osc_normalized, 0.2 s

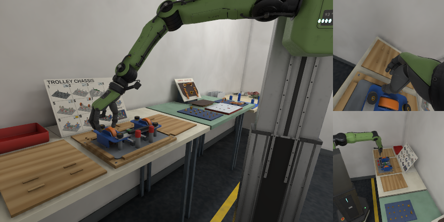R 272 -665 133, -8 0 -100, 88 -46 -7, 40, tips 14 19 125, 24 74 126, 6 74 125, -10 40 66. Base. Camera 803 -223 383, -90 -34 -26, -37 93 6

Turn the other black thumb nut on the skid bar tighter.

[-0.105, 0.059, 0.001, 0.100, 0.000, 0.307, 0.17, 0.000, 0.000, 0.000, 0.000, 0.000, 0.000, 0.000, 0.000, 0.000, 0.000, 0.000, 0.000, 0.000, 0.000, 0.000]
